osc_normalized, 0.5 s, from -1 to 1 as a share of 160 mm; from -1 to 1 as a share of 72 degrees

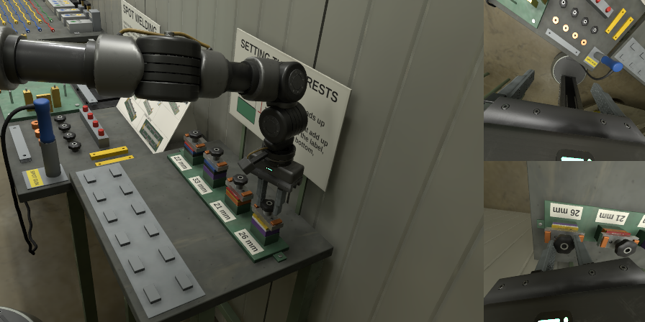R 532 -647 105, 0 0 -100, 1 100 0, 34. L 352 160 350, 0 0 -100, 0 -100 0, 110. Base. Camera -126 -1008 683, 70 48 -53, 61 -79 10

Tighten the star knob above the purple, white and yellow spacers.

[-0.004, 0.002, -0.001, 0.001, 0.003, -0.828, 0.59, 0.000, 0.000, 0.000, 0.000, 0.000, 0.000, -1.00, 0.000, 0.000, 0.000]
